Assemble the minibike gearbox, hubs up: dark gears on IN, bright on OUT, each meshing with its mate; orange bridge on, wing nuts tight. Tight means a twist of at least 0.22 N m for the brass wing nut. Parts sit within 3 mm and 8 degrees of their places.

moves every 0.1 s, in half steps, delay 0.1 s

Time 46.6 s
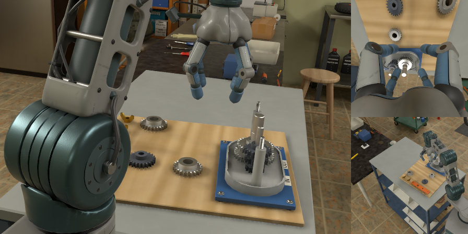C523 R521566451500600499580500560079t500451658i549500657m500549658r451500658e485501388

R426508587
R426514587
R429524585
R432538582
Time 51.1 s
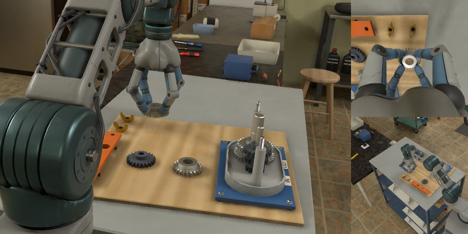C523 R492588485500600500581500558046t500467656i532500656m500532656r468500656e475518415

R555414453500504500500t500514494i478500490m500478490r522500490
R568430441500506500500t500515494i476500489m500477489r523500489
R577452433i475500489m500475489r525500489
R582470430500504500500t500516493i474500488m500474488r526500488
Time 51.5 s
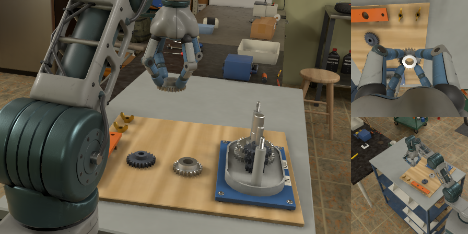C523 R503570476500600500583500556046t500467656i532500656m500532656r468500656e479512408

R584484426500506500500
R586492424498506501500t500518492i472500486m500472486r528500486
R586498424497504500500
R587500426499504498500t500519492i470500485m500470485r530500485
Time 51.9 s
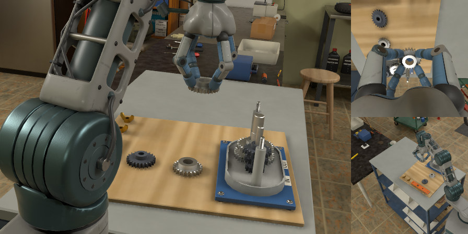C523 R520566461500600501585500553046t500467656i532500656m500532656r468500656e486506397

R584500426500504500500t500520491i469500484m500469484r531500484
R583502427500504500500i468500483m500468483r532500483
R568510441t500521490i467500482m500467482r533500482
R545512460497502500500
